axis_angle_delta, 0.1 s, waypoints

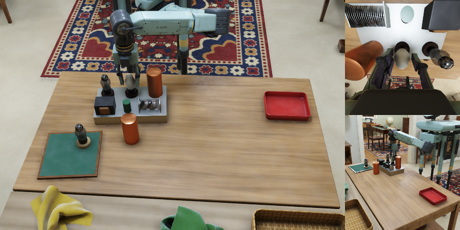R 589 -98 118, 0 0 -100, -4 -100 0, 46. Base. Camera 1691 27 1081, -69 2 -73, 6 100 -3

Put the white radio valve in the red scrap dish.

position: 0.0 0.0 -0.3; rotation: -0.31 -0.03 0.95 0.7; gripper: 2.6
base: 0.0 0.0 0.0
